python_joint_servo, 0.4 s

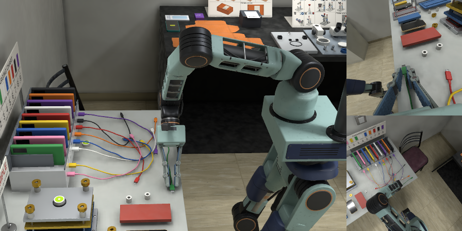R joints -15 69 -39 113 88 82 2, 417 67 23, -1 72 -70, 100 1 0, 15. Torso joints 420. Base. Camera 532 1285 1041, -8 -84 -53, -100 7 4
arm.servo_j([-0.266, 1.200, -0.677, 1.976, 1.543, 1.424, 0.038])
arm.gripper.move(0.015)
torso.move(0.420)
base.move(0.000, 0.000, 0.000)

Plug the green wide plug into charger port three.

arm.servo_j([-0.288, 1.128, -0.704, 2.038, 1.541, 1.415, 0.065])
arm.gripper.move(0.000)
